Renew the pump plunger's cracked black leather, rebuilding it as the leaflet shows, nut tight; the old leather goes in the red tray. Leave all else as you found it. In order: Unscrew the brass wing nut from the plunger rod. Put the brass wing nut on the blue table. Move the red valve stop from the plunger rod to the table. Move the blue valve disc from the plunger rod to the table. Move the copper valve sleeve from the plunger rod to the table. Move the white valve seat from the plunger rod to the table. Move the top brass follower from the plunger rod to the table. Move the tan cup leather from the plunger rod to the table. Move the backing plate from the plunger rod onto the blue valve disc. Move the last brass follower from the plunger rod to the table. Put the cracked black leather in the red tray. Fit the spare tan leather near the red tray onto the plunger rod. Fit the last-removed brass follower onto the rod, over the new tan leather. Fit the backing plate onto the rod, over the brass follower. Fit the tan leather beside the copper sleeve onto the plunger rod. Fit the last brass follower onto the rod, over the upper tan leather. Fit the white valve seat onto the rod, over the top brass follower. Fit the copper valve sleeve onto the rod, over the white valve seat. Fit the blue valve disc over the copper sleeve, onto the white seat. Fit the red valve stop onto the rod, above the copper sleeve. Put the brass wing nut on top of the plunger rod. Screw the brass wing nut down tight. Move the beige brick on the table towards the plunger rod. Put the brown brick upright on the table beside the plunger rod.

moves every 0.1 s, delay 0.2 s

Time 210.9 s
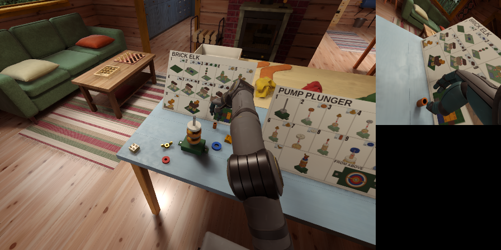C544 R533623391500600500462500593029t513518604i520560605m505561605e534572290 E522544

hold
hold
hold
hold
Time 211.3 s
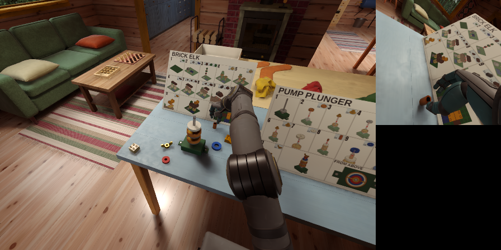C544 R533626391500600500463500593030t513518604i520560605m505561605e534573291 E522544

R502509500
R502519501
R502524501
R502521500e496505503
R501514500
R501508500
